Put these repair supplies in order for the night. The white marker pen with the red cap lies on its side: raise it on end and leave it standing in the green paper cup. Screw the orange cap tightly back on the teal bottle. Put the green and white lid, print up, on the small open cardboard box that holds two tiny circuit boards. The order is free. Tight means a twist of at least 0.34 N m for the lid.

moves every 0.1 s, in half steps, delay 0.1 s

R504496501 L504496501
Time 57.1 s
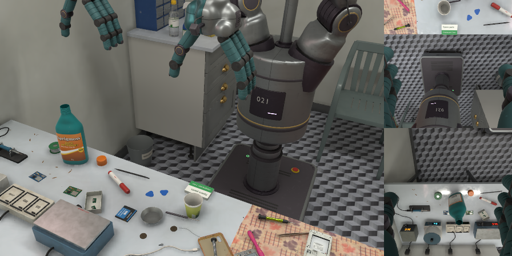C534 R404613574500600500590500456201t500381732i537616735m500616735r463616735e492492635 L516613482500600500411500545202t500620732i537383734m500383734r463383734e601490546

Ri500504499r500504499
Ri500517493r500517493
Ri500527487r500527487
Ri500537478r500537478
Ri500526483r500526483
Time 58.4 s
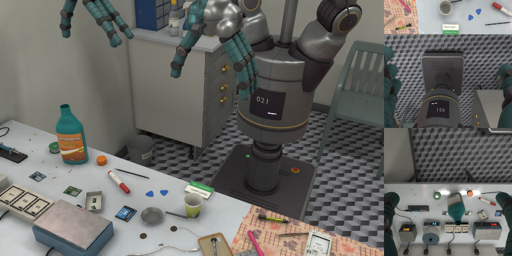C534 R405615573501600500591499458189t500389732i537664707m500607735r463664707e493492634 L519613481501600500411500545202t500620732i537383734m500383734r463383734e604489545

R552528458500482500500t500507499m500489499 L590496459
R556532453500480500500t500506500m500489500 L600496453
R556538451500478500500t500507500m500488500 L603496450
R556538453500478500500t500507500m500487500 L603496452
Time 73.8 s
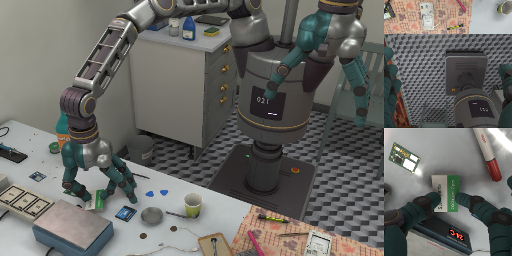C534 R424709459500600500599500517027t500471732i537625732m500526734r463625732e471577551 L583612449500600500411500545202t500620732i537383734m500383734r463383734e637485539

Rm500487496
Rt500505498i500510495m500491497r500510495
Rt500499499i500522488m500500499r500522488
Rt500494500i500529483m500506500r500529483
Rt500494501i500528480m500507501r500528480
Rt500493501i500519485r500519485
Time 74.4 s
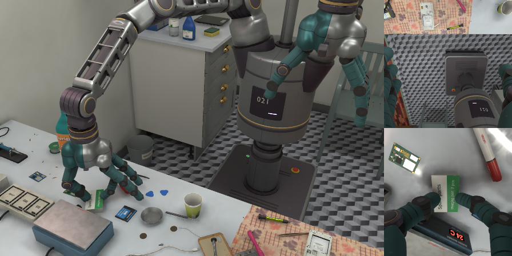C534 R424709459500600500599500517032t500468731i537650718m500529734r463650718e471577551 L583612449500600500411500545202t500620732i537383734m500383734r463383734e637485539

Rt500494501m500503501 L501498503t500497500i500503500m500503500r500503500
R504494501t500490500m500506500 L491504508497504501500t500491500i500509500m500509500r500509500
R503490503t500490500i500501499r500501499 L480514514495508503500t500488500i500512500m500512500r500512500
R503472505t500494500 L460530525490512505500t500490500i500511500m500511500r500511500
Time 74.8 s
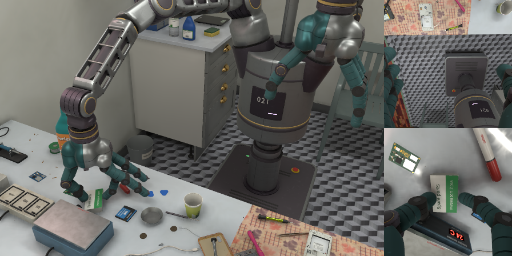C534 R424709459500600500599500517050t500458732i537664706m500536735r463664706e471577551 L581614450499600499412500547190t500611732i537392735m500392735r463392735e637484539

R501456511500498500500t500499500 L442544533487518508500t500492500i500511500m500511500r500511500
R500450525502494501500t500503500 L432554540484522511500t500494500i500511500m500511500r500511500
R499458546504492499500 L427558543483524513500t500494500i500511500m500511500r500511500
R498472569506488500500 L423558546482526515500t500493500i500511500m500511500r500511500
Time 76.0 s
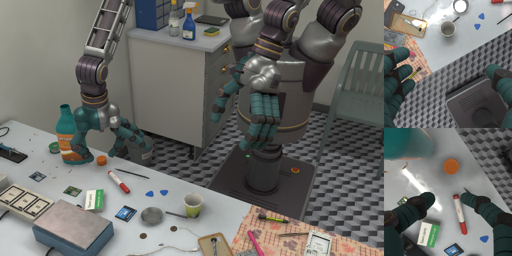C534 R421698502492599511590502544050t500459732i537664706m500538735r463664706e465545574 L534651473466591478446501584150t500592732i537414735m500414735r463414735e624487538

R492522554509492499500 L427562541490526522500i500499500m500499500r500499500
R489536532506496500500 L430558538493524521500
R489540515 L438550534496522520500
R494530506503500499500 L456536525499516516500
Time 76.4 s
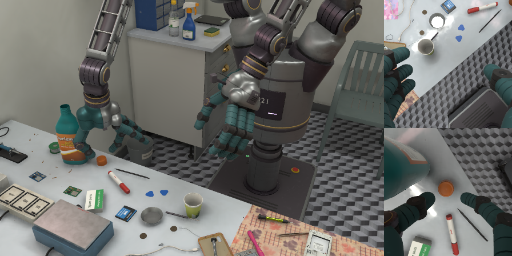C534 R419704513491599515587500549050t500459732i537664706m500538735r463664706e463544577 L518665481451585479463502593146t500589732i537414735m500414735r463414735e615495528

R497516501 L473522516500510513500
R502504501 L490508511500506506500
hold
hold
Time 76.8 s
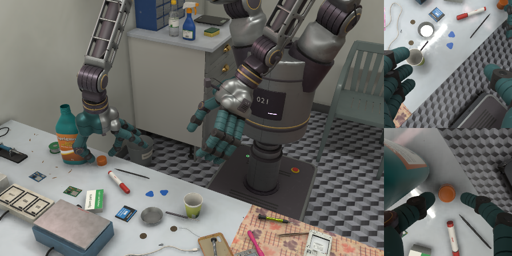C534 R418709513492598516587499549050t500459732i537664706m500538735r463664706e461549576 L512669484445581481469501595146t500589732i537414735m500414735r463414735e612501520

L504498499501500503500
hold
hold
L501496503
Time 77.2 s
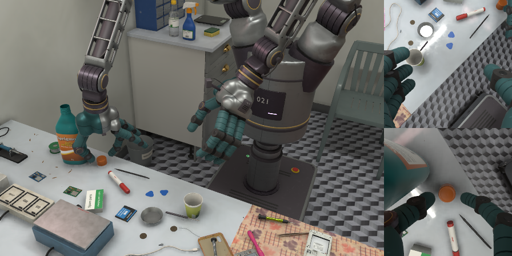C534 R418708513492598516587499549050t500459732i537664706m500538735r463664706e462549576 L512669484444581482469500595146t500589732i537414735m500414735r463414735e613502519

hold
hold
L504496499
hold
hold
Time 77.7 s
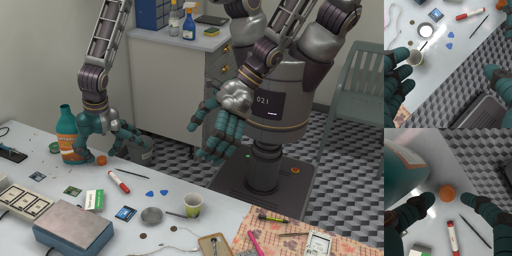C534 R418708513492598515587499549050t500459732i537664706m500538735r463664706e462549576 L512669484444581482469500595146t500589732i537414735m500414735r463414735e614502518

hold
R501500504
R500506506497500501500t500502500m500498500
R500514506i500498502m500495499r500498502
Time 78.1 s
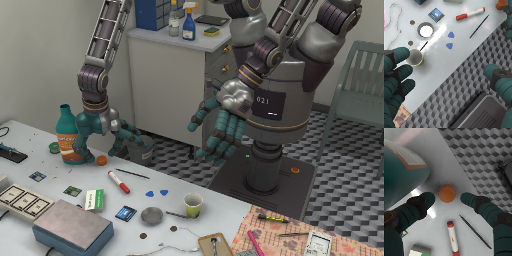C534 R417709513492598515587500549050t500459732i537664706m500538735r463664706e462549576 L512669484444581482469500595146t500589732i537414735m500414735r463414735e614502518

R501516504i500501500m500499500r500501500
R502514501
R502510501
hold
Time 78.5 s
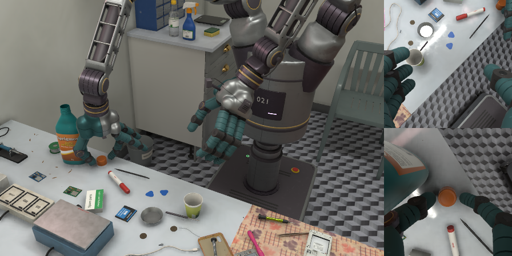C534 R417713514492599515587500549047t500461732i537665706m500536735r463665706e461551575 L512669484444581482469500595146t500589732i537414735m500414735r463414735e614502518

hold
hold
Rt500503500m500497500
Rt500508500m500491500
Rt500512500m500488500
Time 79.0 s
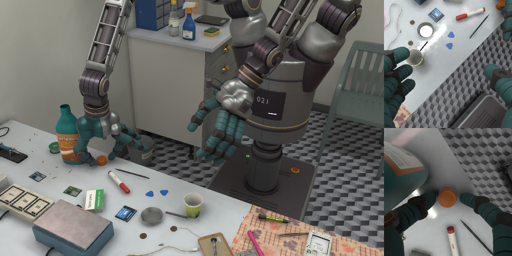C534 R417713514491599514587500549044t500462732i537665706m500535735r463665706e461551576 L512669484444581482469500595146t500589732i537414735m500414735r463414735e614502518

Rt500512500m500489500
Rt500500499i500498502m500497498r500498502
Rt500501498i500494505m500493496r500494506
Rt500504497i500490509m500489495r500490508
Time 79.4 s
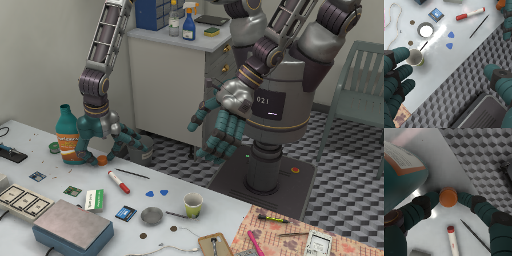C534 R417713514492599514587500549035t500468733i537665706m500531736r463665706e461551576 L512669484444581482469500595146t500589732i537414735m500414735r463414735e614502518

Ri500490508r500488510
Rt500507498i500490508m500490497r500488509
Ri500490508r500493505
Ri500489507r500496503
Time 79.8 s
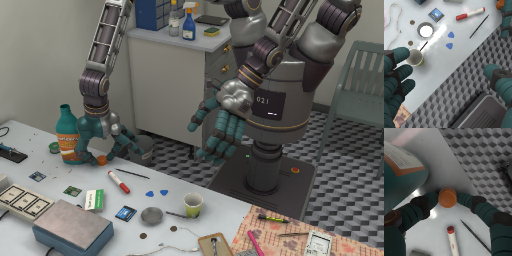C534 R417713514491599514587500549034t500467732i537653716m500529734r463648720e461551576 L512669484444581482469500595146t500589732i537414735m500414735r463414735e614502518

Ri500490507 Lt500497500i500502500m500502500r500502500
R502490501i500492505r500501499 Lt500491500i500508500m500508500r500508500
R504482501i500491505 L501498503t500488500i500511500m500511500r500511500
R508460501i500495503 L492500504499502502500i500512500m500512500r500512500
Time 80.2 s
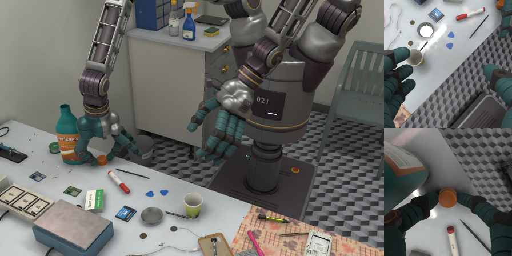C534 R417713514491599514587500549034t500467731i537641725m500529734r463642724e461551576 L512669484444581482469500595141t500586732i537417735m500417735r463417735e614502518

R513438498i500495502r500497502 L480502510498502506500t500493500i500512500m500512500r500512500e477514492
R514414490500502500500i500495502r500495503 L458510518496504513500i500512500m500512500r500512500e461528485
R513402481503504499500 L437518525494508519500t500495500i500512500m500512500r500512500e450544473
R508398471503508499500i500494503r500498501 L419524528492510525500t500493500i500511500m500511500r500511500e441560463
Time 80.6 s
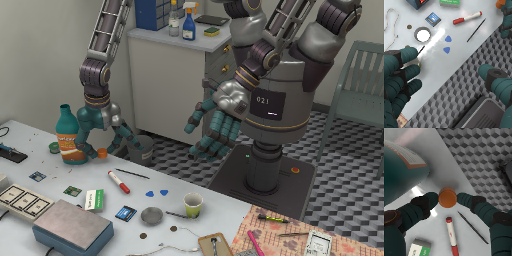C534 R419699513491599514587501549033t500467731i537632729m500529734r463638726e464540579 L505671486439577482472500596114t500576732i537434735m500434735r463434735e607507516

R499398466503510499500i500494503r500498501 L409526531493510527500t500491500i500505500m500505500r500505500e436570459
R484398471503510499500 L406526534494510530500t500489500i500504500m500504500r500504500
R473398478503510499500 L406524534494510530500t500489500
R460402487503510499500i500498500r500498501 L407526532494510530500t500498500i500503500m500503500r500503500e438596458
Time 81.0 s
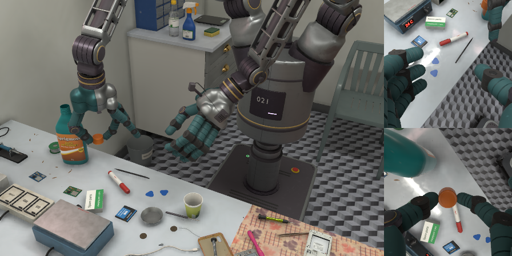C534 R417678506492599515590501543033t500467731i537626732m500529734r463636728e468534580 L485677492425564484479500598096t500566732i537442735m500442735r463442735e594522508

R449404494503510499500 L406526534494510530500t500490498i500508499m500507499r500507499
R444408498501512498500 L406526534496510530500t500497500i500501500m500501500r500501500
R442412504500512500500r500497501 L406526534496510530500t500490499i500503500m500503500r500503500e446618465
R441424507502510501500 L407526532496510530500t500501500i500497500m500497500r500497500e449622470
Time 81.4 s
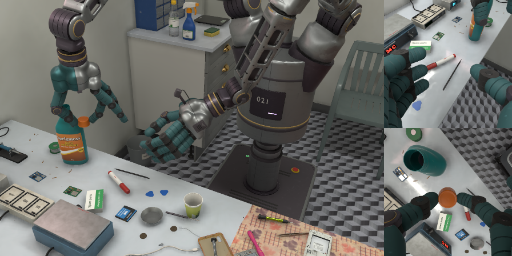C534 R408661505494599516593500537033t500467731i537624732m500529734r463634728e468533580 L466682498414549487485500599085t500559731i537447734m500446734r463446734e585537503

R442440514502510501500 L407526532498510531500e451628475
R455462514502508501500r500496502 L408526530498510531500t500503500i500497500e453628484
R471478511501504503500 L406526534498512531500m500499500r500499500e451634494
R489490507 L406526534498510531500e453636503
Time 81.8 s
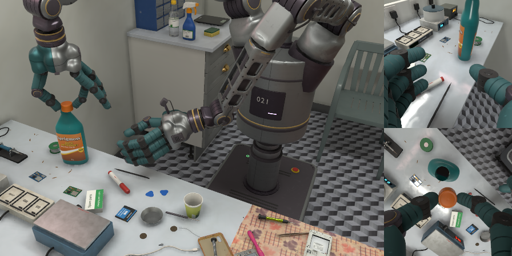C534 R396648507496599516595499530033t500467731i537624732m500529734r463631730e466536580 L445688505405530494493500600087t500559731i537444734m500444734r463444734e574561498

R499494504r500497501 L408526530501510530500e456638511
L415524528499508527500e456628523
R504496501 L426522526501508523500
Rr500498500 L446514522501504517500
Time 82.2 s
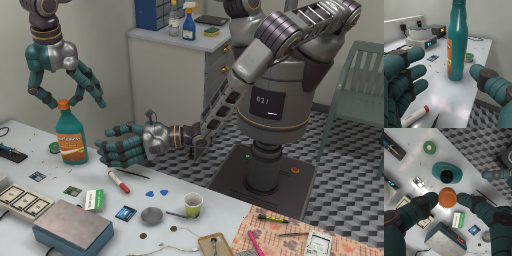C534 R394648507495599516595500530033t500467731i537624732m500529734r463626732e466536580 L424694512400509502502500600087t500559731i537443734m500443734r463443734e565588501

L469508511501500511500
L488500504
hold
L502494501500500500500
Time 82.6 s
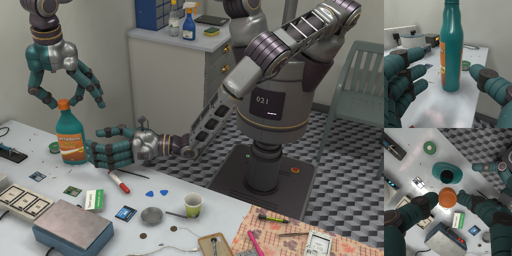C534 R394648507495598517595500530033t500467731i537624732m500529734r463624732e466536580 L415696515400500504504500600087t500559731i537443734m500443734r463443734e561601505

hold
hold
hold
hold
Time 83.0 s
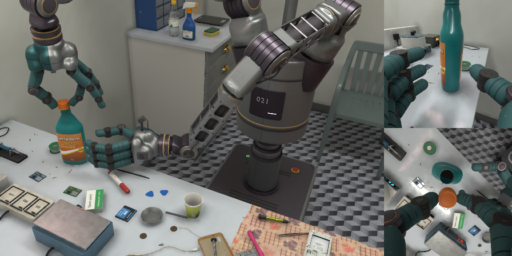C534 R394648507495598517595500530033t500467731i537624732m500529734r463624732e466536580 L415696515400500505505500600087t500559731i537443734m500443734r463443734e561601505

hold
hold
L504496499
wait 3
L491496503
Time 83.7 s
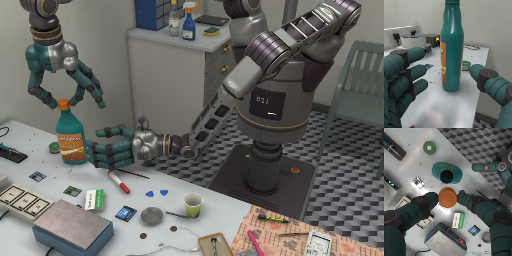C534 R394648507495598517595500530033t500467731i537624732m500529734r463624732e466536580 L415696515400500505505500600087t500559731i537443734m500443734r463443734e561601504

L478496508
L465494511500502500500
L454494512t500498500i500503500m500503500r500503500
L448492510498502499500t500495500i500505500m500505500r500505500
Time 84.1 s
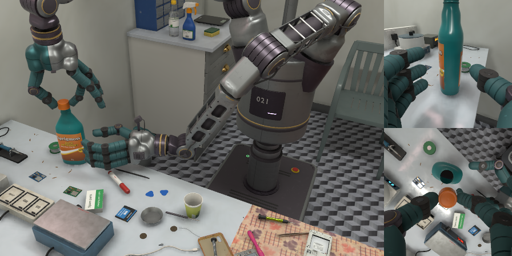C534 R394648507495598517595500530033t500467731i537624732m500529734r463624732e466536580 L409696516400500506506500600087t500559731i537443734m500443734r463443734e558604508

L451496509
L454494504t500495500i500505500m500505500r500505500
L458494505501498498500i500502500m500502500r500502500
R504494501 L468494502t500489498i500506499m500506499r500506499
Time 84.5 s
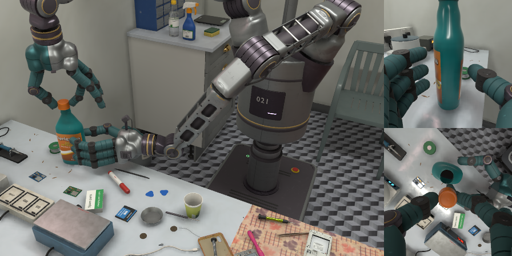C534 R394648507495598517595500530033t500467731i537624732m500529734r463624732e466536580 L399696518400500508508500600078t500555732i537448735m500448734r463448734e555608512

L478494501t500497500i500502500m500502500r500502500
Lt500501500i500500501m500500501r500500501
L499494502t500504501i500498500
Li500499500m500499500r500499500
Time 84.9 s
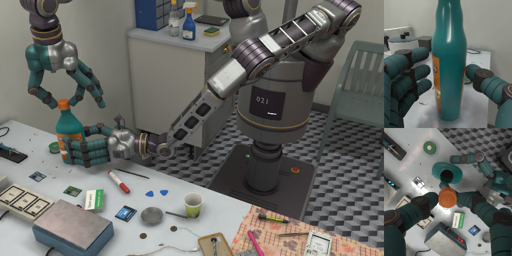C534 R394647507495598517595500530033t500467731i537624732m500529734r463624732e466536580 L394696518400500507507500600072t500550731i537451735m500450735r463450735e552610516

Lt500498501i500503500m500504500r500504500
Lt500496500i500505500m500506499r500506499
Lt500495500i500505500
Lt500495500i500505500m500505500r500505500
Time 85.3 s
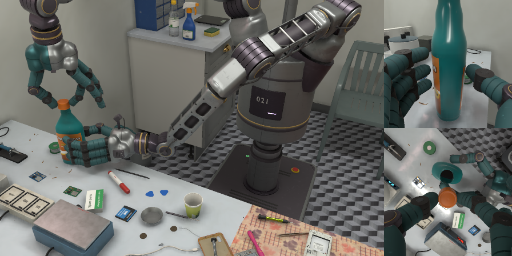C534 R394647507495598517595500530033t500467731i537624732m500529734r463624732e466536580 L394696518400500507507500600069t500550732i537453735m500453735r463453735e552609516

Lt500495500i500505500m500504500r500504500
Lt500495500i500505500m500504500r500504500
Lt500501500i500505500m500505500r500505500
Lt500501500i500501500
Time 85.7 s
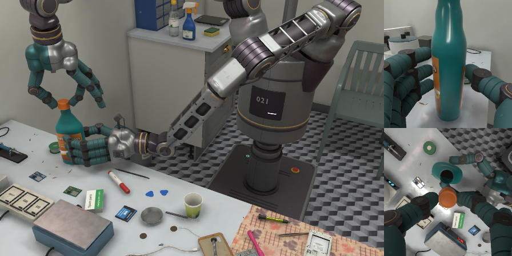C534 R394647507495598517595500530033t500467731i537624732m500529734r463624732e466536580 L394696518400500507507500600059t500545732i537458735m500458734r463458734e552609516

Lt500494499i500502500m500501500r500501500
Lt500483496i500506498m500505498r500505498
Lt500473492i500511497m500510497r500510497
Lt500473491i500513496m500513496r500512496
